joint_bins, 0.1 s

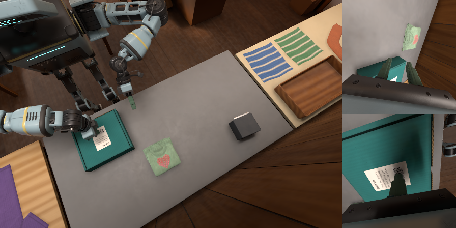R joints 130 8 -109 82 102 -70 -19, 540 11 92, 4 7 -100, -100 2 -4, 0. L joints 140 62 -115 134 47 -61 -11, 524 240 163, 70 -10 -71, 70 -9 71, 40. Torso joints 371. Base. Camera 895 232 956, -28 18 -94, 48 88 2

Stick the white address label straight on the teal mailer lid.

128 128 128 130 127 129 130 4 128 128 128 128 128 128 128 92 128 128 128 128
